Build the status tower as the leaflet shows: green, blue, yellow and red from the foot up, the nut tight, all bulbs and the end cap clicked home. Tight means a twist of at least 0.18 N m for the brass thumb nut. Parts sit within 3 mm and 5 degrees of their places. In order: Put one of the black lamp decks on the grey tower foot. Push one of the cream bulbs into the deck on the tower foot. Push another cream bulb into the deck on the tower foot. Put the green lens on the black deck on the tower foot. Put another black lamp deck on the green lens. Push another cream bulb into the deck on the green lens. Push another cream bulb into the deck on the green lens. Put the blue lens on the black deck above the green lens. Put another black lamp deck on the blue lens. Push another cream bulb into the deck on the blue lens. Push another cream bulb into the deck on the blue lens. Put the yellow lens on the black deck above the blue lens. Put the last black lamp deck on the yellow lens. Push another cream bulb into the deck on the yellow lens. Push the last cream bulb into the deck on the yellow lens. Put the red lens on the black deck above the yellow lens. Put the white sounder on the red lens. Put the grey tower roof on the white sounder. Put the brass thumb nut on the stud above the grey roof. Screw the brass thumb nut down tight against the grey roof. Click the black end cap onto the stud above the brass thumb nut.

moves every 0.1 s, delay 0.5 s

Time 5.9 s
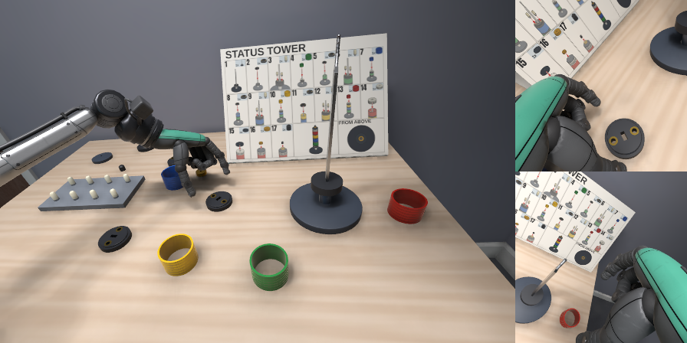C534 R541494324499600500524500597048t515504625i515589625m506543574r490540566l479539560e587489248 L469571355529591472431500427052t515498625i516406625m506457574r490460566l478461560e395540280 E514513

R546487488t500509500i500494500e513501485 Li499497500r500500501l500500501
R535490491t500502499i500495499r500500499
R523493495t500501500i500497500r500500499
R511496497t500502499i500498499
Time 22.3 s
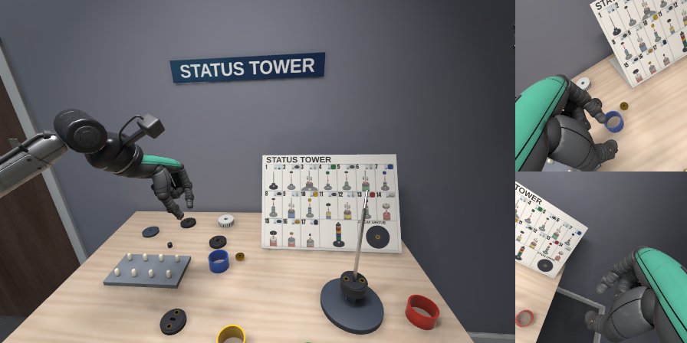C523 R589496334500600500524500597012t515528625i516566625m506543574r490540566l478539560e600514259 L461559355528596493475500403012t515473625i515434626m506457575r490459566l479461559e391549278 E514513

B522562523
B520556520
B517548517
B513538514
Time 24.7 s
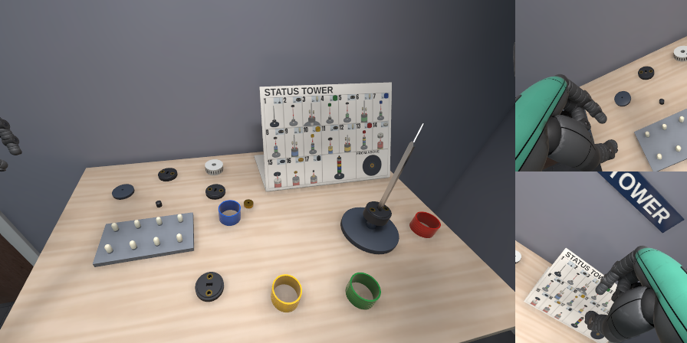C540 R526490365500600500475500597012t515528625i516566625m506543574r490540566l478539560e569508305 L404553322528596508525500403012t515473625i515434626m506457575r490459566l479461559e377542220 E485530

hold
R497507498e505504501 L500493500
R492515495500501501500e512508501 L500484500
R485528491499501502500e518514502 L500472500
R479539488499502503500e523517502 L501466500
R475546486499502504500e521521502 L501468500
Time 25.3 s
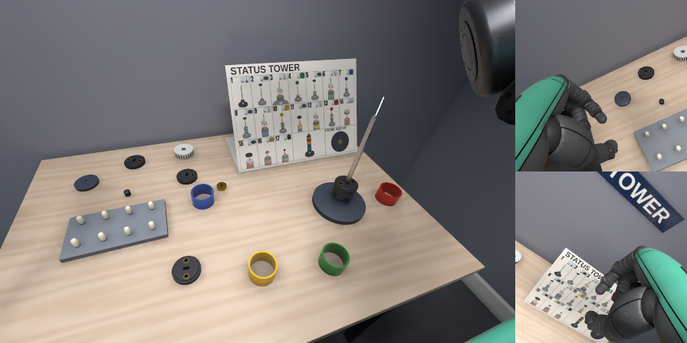C542 R515489367500600500467500595012t515528625i516566625m506543574r490540566l478539560e563507311 L397552315527596510532500405012t515473625i515434626m506457575r490459566l479461559e377541211 E481533

R474551485498502504500 L501478500
R473551484498502504500 L500488500
R472550485499502504500
R473550484499502504500
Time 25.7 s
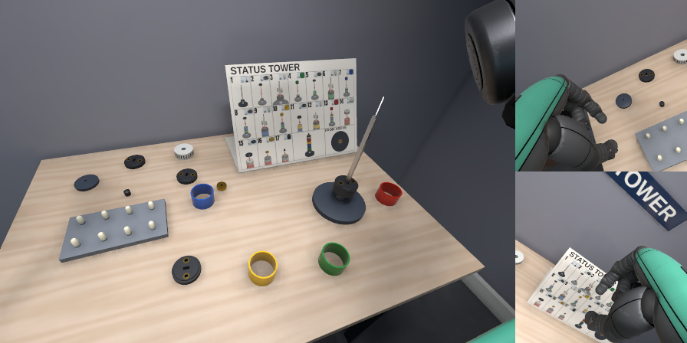C542 R512494365499600500468500595012t515528625i516566625m506543574r490540566l478539560e566510311 L397547315527596510532500405012t515473625i515434626m506457575r490459566l479461559e378540213 E481533

R473550484498502504500
R473549484498502504500e499523502
R473550485499502504500e499521501
R473550484499502504500
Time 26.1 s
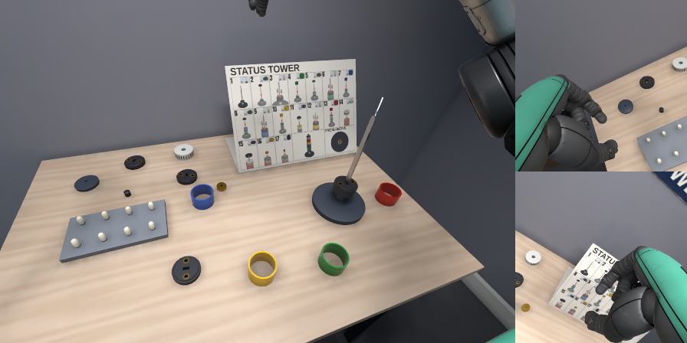C542 R502514360494600499471499596012t515528625i516566625m506543574r490540566l478539560e572520313 L397537315527596510532500405012t515473625i515434626m506457575r490459566l479461559e378539218 E481533

R473550484499502504500
R473550484499502504500
R473550484499503504500
R473550484499503504500
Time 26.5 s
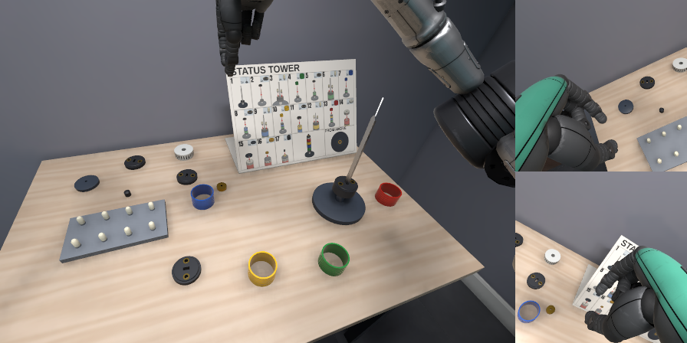C542 R490534354489599498475499597012t515528625i516566625m506543574r490540566l478539560e573531314 L397537315527596510532500405012t515473625i515434626m506457575r490459566l479461559e378539218 E481533

R472549485499502504500
R473549485499502504500
R473550484499502504500
R473550484499502504500
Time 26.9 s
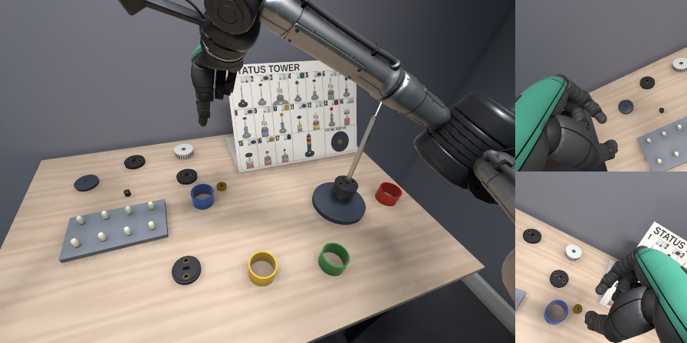C542 R479554347484599497477499597012t515528625i516566625m506543574r490540566l478539560e571540314 L397537315527596510532500405012t515473625i515434626m506457575r490459566l479461559e378539218 E481533

R473550484499503504500
R474548485499503504500
R476544486499502504500e483520492
R482534490
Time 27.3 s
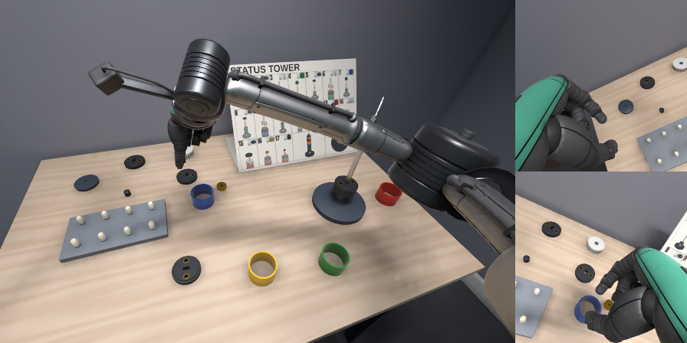C542 R468574341479598496481500598012t515528625i516566625m506543574r490540566l478539560e566550313 L397537315527596510532500405012t515473625i515434626m506457575r490459566l479461559e378539218 E481533

R488522493500501502500
R494511496
hold
R500500500
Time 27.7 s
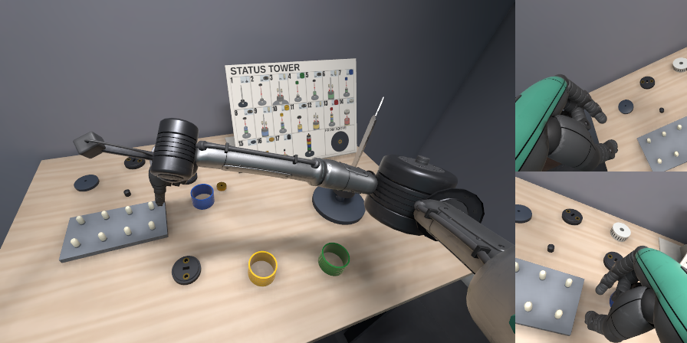C542 R457595335474596496485500599012t515528625i516566625m506543574r490540566l478539560e558561310 L397537315527596510532500405012t515473625i515434626m506457575r490459566l479461559e378539218 E481533

hold
hold
R500504501
R500509501
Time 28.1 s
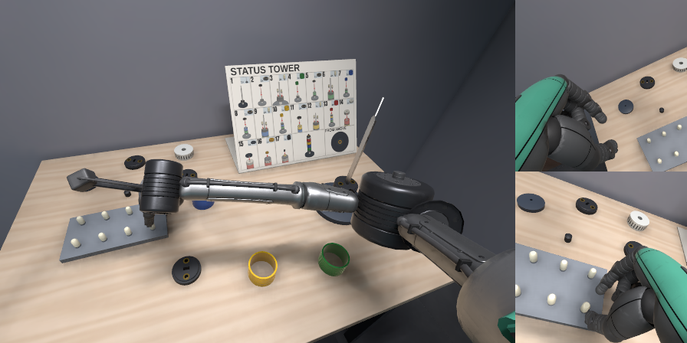C542 R451605332471596495486500599012t515528625i516566625m506543574r490540566l478539560e554566308 L397537315527596510532500405012t515473625i515434626m506457575r490459566l479461559e378539218 E481533

R498516501
R497520501t500504499i500499500
R496518500t500506500i500496501
R497513500i500497500
R498506499t500504500i500495500
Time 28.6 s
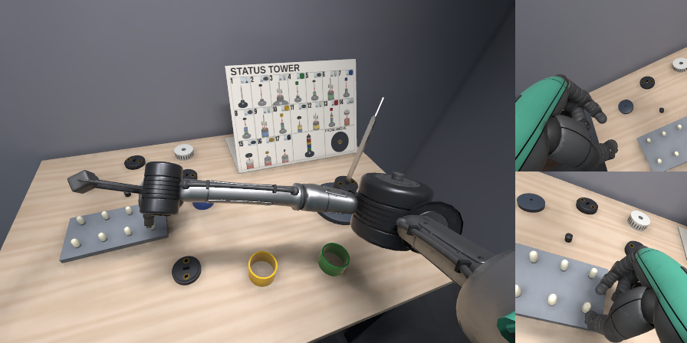C542 R451607332471596496486500599012t515528625i516566625m506543574r490540566l478539560e554566308 L397537315527596510532500405012t515473625i515434626m506457575r490459566l479461559e378539218 E481533

Rt500505500i500494500
R500500500t500505500i500495500
Ri501494500
Rt500502499i501496499
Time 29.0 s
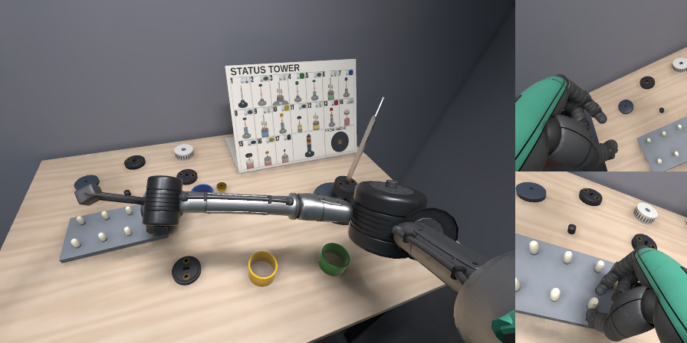C542 R450614333471596495486500599007t515532624i516564626m506543574r490540566l478539560e553569307 L397537315527596510532500405012t515473625i515434626m506457575r490459566l479461559e378539218 E481533

Rt500507497i501492497m500500497r500501498l501500498
Rr500500497
Rt501510497i501492497m500500497l501500497
Ri501492498m500500497r500500497
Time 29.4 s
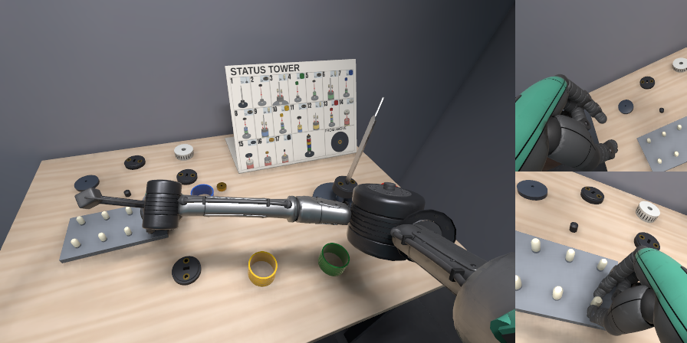C542 R449615333471596496486500599001t515536625i516560626m506543574r490540566l478539560e553570306 L397537315527596510532500405012t515473625i515434626m506457575r490459566l479461559e378539218 E481533

Rt501508498m500500497r500500497l501500497
Rm500500497r500500497
R500496500
R500491500m500500497r500501497l500500498
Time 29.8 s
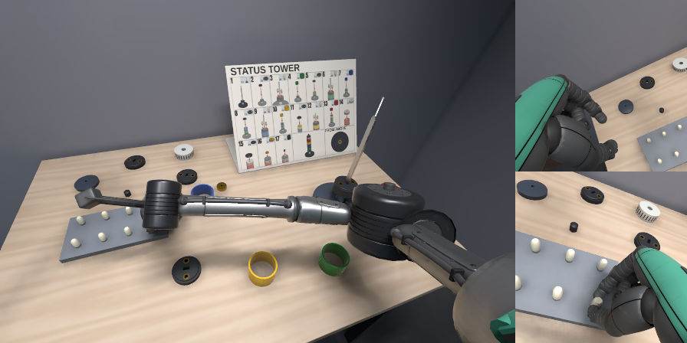C542 R450615333471596496486500599000t515536624i516558625m506543572r490540564l479539558e553570306 L397537315527596510532500405012t515473625i515434626m506457575r490459566l479461559e378539218 E481533

R501481501e500491506
R501470502500499500500e501486508
R502460506500497500500t502509498m500501498r500501499l500501499e502482509
R502453512500494500500e504479510
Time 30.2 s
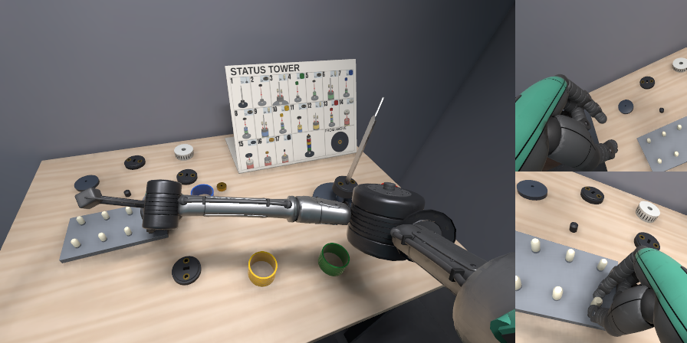C542 R450615333471596496486500599000t515536624i516558626m506544569r490540561l479539555e553570306 L397537315527596510532500405012t515473625i515434626m506457575r490459566l479461559e378539218 E481533

R503448516500492500500e505476510
R504446519500491500500m500500499r499501499l500501499e504475510
R504444521500490500500e504473509
R504444521500490500500
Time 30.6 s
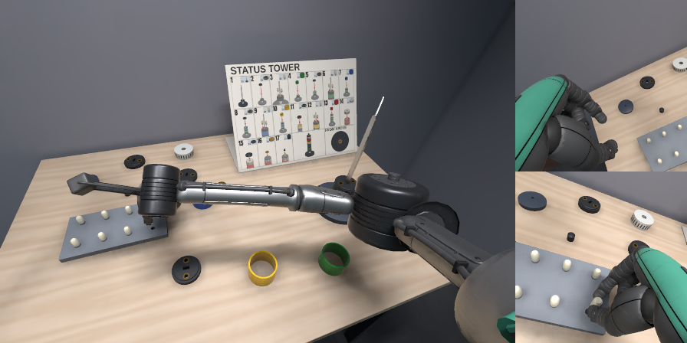C542 R450606333471596496485500599000t515536624i516558626m506544566r490541559l479540553e553566308 L397537315527596510532500405012t515473625i515434626m506457575r490459566l479461559e378539218 E481533

R504443521500490500500
R505444521500490500500
R504445521500490500500
R504444522501490500500
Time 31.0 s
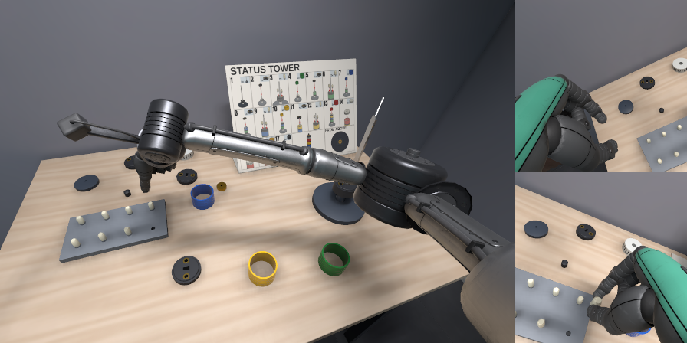C542 R451585340472596492475500597000t515536625i516558626m506545565r490542558l478541552e555557312 L397537315527596510532500405012t515473625i515434626m506457575r490459566l479461559e378538218 E481533

R503444521501490500500
R504444521500490500500e488467502
R504446520500491500500
R504447520501491500500
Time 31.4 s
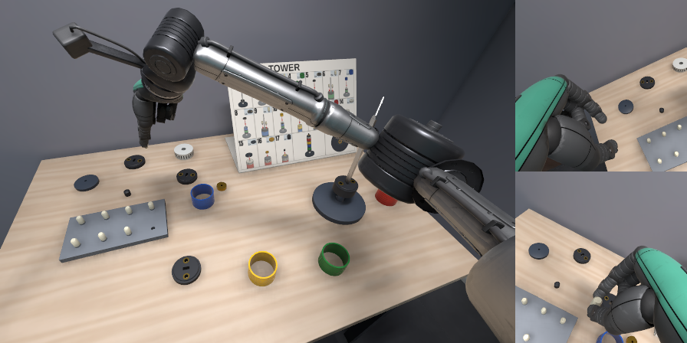C542 R453563348473596488461500592000t515536625i516558626m506545565r490542557l478541552e555547315 L397537315527596510532500405012t515473625i515434626m506457575r490459566l479461559e378539218 E481533

R503456516501492500500
R502468512500494500500
R501481507
R501491504
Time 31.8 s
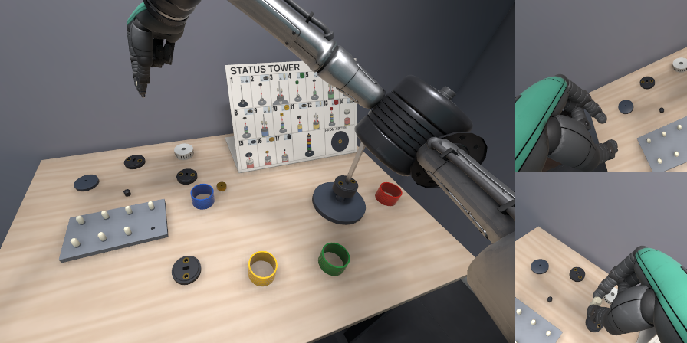C542 R454540356475596484448500586000t515536625i516558626m506545565r490542557l478541552e550536316 L397537315527596510532500405012t515473625i515434626m506457575r490459566l479461559e378538218 E481533

R501498501501500500500
hold
hold
B500500499
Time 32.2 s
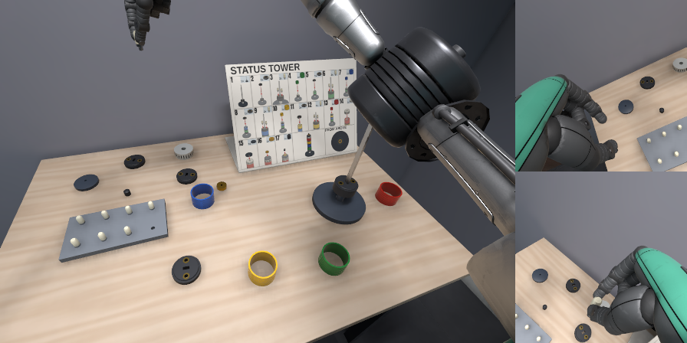C542 R455524362477596482440500580000t515536625i516558626m506545565r490542557l478541552e544524315 L397537315527596510532500405012t515473625i515434626m506457575r490459566l479461559e378538218 E481533

B498495493
B494485481
B490473467
B486463454
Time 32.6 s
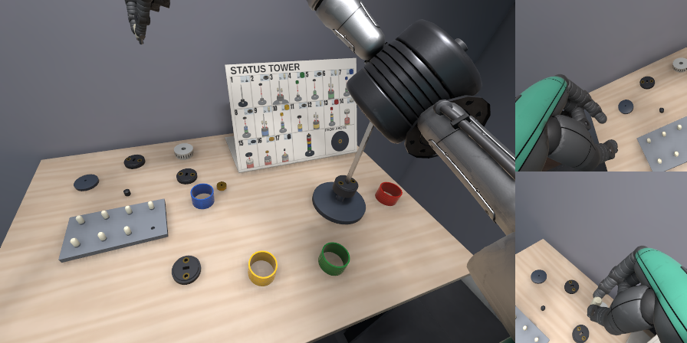C542 R456523363477596483440500580000t515536625i516558626m506545565r490542557l478541552e543523314 L397537315527596510532500405012t515473625i515434626m506457575r490459566l479461559e378538218 E481533

B482456443
B479451436
B478448432
B477447432
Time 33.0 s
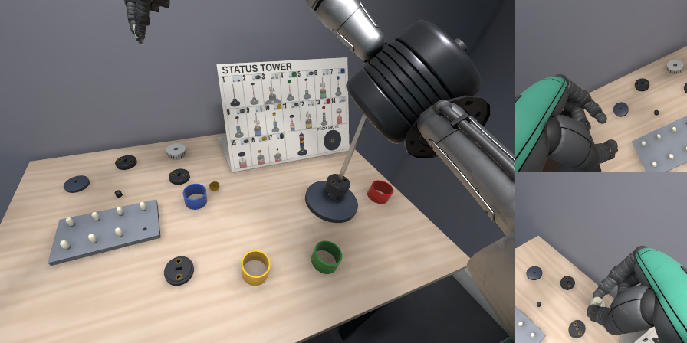C542 R456523363478596483440500580000t515536625i516558626m506545565r490542557l478541552e542523315 L397537315528595510532500405012t515473625i515434626m506457575r490459566l479461559e379538217 E481533

B478450434
B481455441
B485462451
B489471464
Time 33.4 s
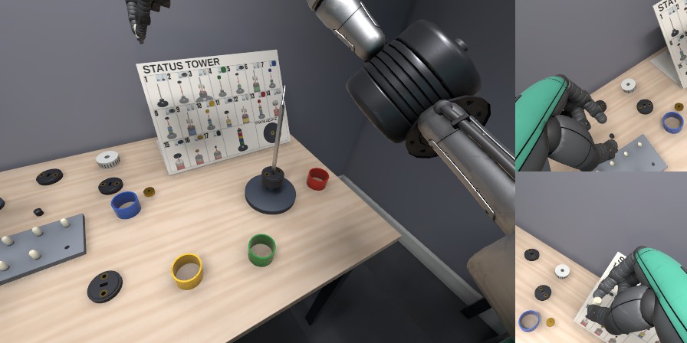C542 R456523363477596483440500580000t515536625i516558626m506545565r490542557l478541552e538523315 L397537315527596509532500405012t515473625i515434626m506457575r490459566l479461559e375538215 E481533

B493482477
hold
hold
hold
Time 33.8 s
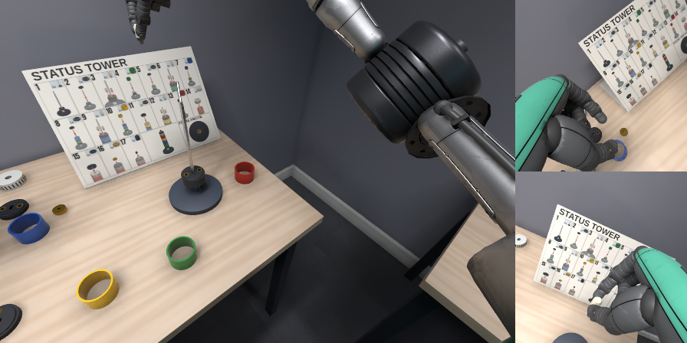C542 R456523363476596483440500580000t515536625i516558626m506545565r490542557l478541552e538523315 L397536315527596509532500405012t515473625i515434626m506457575r490459566l479461559e375538216 E481533

hold
hold
hold
hold
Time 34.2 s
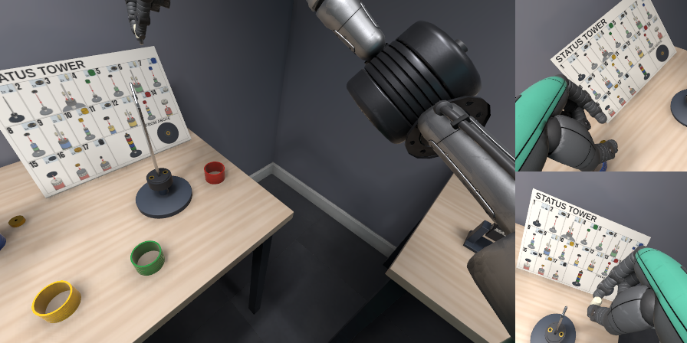C542 R456523363476596483440499580000t515536625i516558626m506545565r490542557l478541552e542523314 L397536315527596510532500405012t515473625i515434626m506457575r490459566l479461559e377538218 E481533

hold
hold
hold
E501500
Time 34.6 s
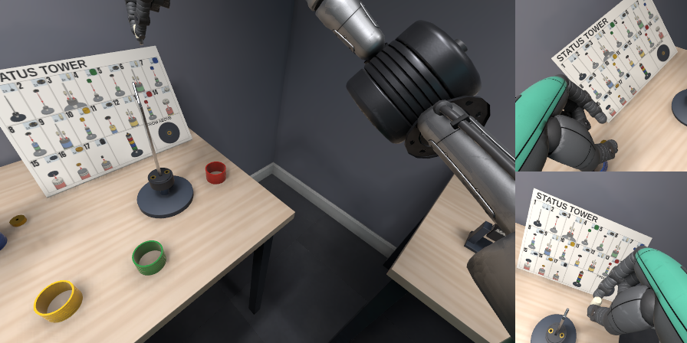C542 R456523363477596483440500580000t515536625i516558626m506545565r490542557l478541552e543523314 L397536315527596510532500405012t515473625i515434626m506457575r490459566l479461559e378538218 E481533

E514498
E541495
E577491
E608488
E624487
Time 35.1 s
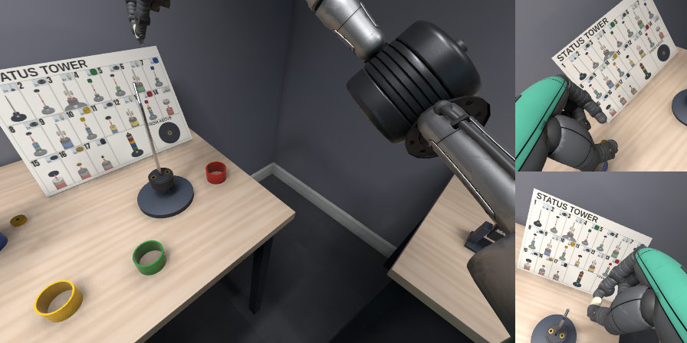C542 R456523363477596483440500580000t515536625i516558626m506545565r490542557l478541552e543523314 L397537315527596510532500405012t515473625i515434626m506457575r490459566l479461559e378538218 E481533

E621487
E600489
E565493
hold
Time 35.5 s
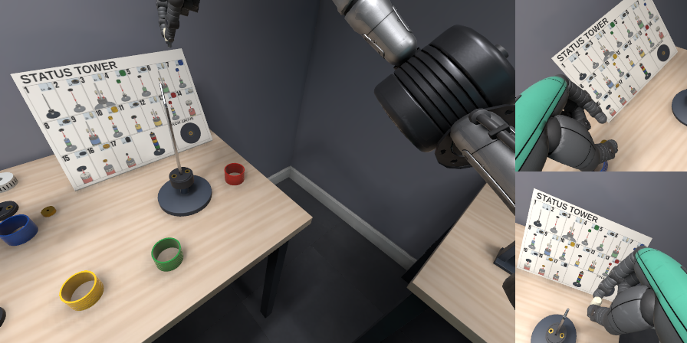C542 R472523367475596486450500586000t515536625i516558626m506545565r490542557l478541552e553523309 L408537327528596506521500402012t515473625i515434626m506457575r490459566l479461559e378539233 E488532

hold
hold
hold
hold
